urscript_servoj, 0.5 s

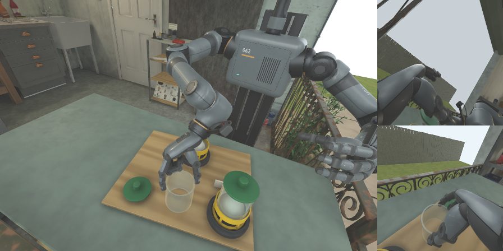R joints 77 28 -64 67 -141 75 -69, 713 21 890, 29 33 -90, 71 -70 -3, 50, tips 16 1 124, 28 90 125, 6 43 67, -13 40 60. L joints -2 64 -9 111 11 21 124, 574 252 1072, 29 -96 -1, -88 -26 -39, 96, tips 17 13 122, 29 -106 124, 6 -107 125, -18 -107 121. Torso joints 577. Camera 947 170 1286, -69 -41 -60, -57 82 9
servoj([1.3400, 0.4885, -1.1196, 1.1700, -2.4531, 1.3127, -1.2099]) # right
rq_move(122) # right
set_thumb([0.016, 0.001, 0.124]) # right
set_index([0.028, 0.090, 0.125]) # right
set_middle([0.006, 0.043, 0.067]) # right
set_ring([-0.013, 0.040, 0.060]) # right
servoj([-0.0375, 1.1096, -0.1541, 1.9402, 0.1847, 0.3618, 2.1586]) # left
rq_move(0) # left
set_thumb([0.017, 0.013, 0.122]) # left
set_index([0.029, -0.106, 0.124]) # left
set_middle([0.006, -0.107, 0.125]) # left
set_ring([-0.018, -0.107, 0.121]) # left
set_torso([0.577])

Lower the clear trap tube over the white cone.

servoj([1.4006, 0.6131, -1.0809, 1.3717, -2.3723, 1.4654, -1.1791]) # right
rq_move(162) # right
set_thumb([0.018, 0.014, 0.125]) # right
set_index([0.027, 0.078, 0.125]) # right
set_middle([0.006, 0.045, 0.064]) # right
set_ring([-0.013, 0.041, 0.058]) # right
servoj([-0.0386, 1.1095, -0.1530, 1.9420, 0.1842, 0.3607, 2.1584]) # left
